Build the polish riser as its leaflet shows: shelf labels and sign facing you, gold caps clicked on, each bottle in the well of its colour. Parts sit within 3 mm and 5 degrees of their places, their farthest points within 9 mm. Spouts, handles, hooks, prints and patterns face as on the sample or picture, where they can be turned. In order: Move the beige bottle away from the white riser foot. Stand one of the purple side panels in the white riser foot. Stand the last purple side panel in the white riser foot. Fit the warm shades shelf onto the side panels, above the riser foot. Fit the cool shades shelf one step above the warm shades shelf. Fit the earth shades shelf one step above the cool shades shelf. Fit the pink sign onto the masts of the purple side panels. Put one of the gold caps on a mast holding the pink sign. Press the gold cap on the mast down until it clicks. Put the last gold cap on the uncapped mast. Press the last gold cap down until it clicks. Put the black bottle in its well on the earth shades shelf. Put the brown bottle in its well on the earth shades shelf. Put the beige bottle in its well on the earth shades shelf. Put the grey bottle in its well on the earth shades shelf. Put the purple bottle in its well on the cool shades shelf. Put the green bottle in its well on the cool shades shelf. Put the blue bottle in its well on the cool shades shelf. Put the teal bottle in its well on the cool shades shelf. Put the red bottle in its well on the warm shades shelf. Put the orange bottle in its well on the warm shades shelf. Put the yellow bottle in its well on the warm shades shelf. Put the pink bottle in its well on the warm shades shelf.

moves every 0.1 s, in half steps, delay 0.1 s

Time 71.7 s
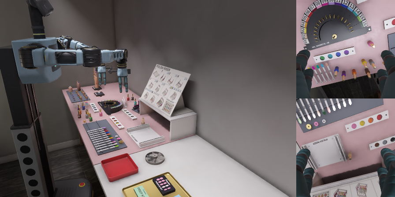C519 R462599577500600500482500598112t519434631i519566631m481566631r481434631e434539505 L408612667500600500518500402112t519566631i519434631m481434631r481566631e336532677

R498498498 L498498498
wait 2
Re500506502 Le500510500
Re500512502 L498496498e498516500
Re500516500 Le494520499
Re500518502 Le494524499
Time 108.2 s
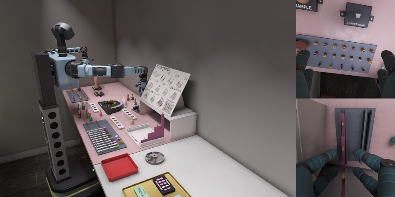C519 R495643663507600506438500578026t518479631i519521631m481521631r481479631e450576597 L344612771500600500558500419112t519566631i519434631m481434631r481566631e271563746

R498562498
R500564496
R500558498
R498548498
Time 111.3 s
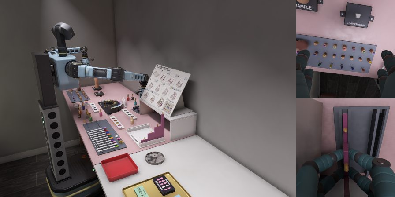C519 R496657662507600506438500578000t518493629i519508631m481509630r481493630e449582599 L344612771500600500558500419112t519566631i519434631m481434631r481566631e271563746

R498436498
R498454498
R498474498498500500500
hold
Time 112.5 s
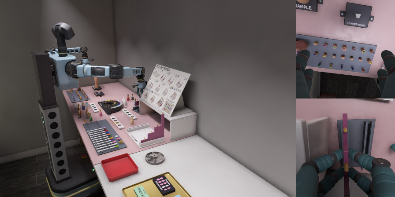C519 R488642656508600505440500580000t518493629i519508631m481509630r481493630e449575586 L344612771500600500558500419112t519566631i519434631m481434631r481566631e271563746

R367476381500508502500
R377478368500508502500
R401484355500508502500
R427488340500508502500t500534473m500453446
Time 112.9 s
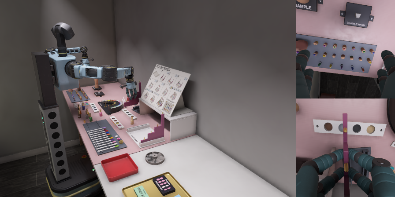C519 R468638638508600505444500583000t518493629i519508631m481509630r481493630e441573562 L344612771500600500558500419112t519566631i519434631m481434631r481566631e271563746

R460496330500508504500
R489502325498508504500
R517508325498506502500e375510416
R535512325498506502500e387512436
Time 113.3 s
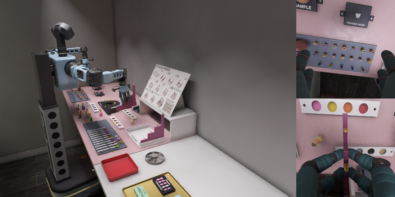C519 R459637612508600505448499585000t518493629i519508631m481509630r481493630e422575540 L344612771500600500558500419112t519566631i519434631m481434631r481566631e272564746

R549518329498506500500e407510455
R555526331498506500500e425510469
R554538337498506500500
R551544347498506500500
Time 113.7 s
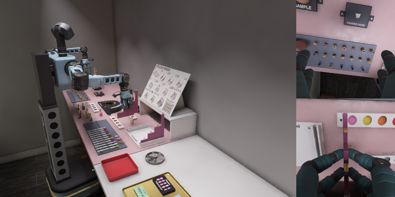C519 R466640585507600505450499587000t518493629i519508631m481509630r481493630e406576532 L344612771500600500558500419112t519566631i519434631m481434631r481566631e272564746

R539544376
R527538411
R514524447
hold
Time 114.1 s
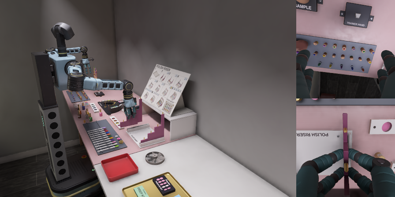C519 R473647564507600505453499588000t518493629i519508631m481509630r481493630e402576530 L344612771500600500558500419112t519566631i519434631m481434631r481566631e272564746

hold
hold
hold
hold
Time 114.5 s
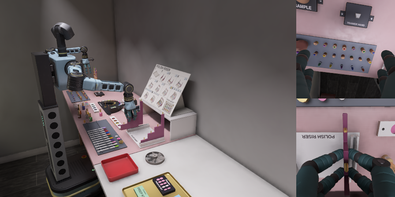C519 R474649561507600504453500588000t518493629i519508631m481509630r481493630e402576530 L344612771500600500558500419112t519566631i519434631m481434631r481566631e272564746

hold
hold
R498498502
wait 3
R516498520504502498500
R533498540507502495500
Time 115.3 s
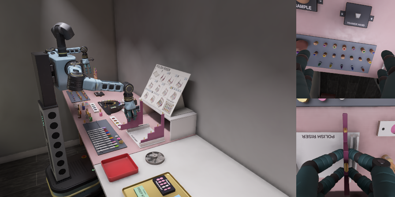C519 R474649561507600504453500588000t518493629i519508631m481509630r481493630e402576530 L344612771500600500558500419112t519566631i519434631m481434631r481566631e272564746

R549500558509502493500t500533474m500453445
R555502563509500491500
R542512551
R526524533505500495500
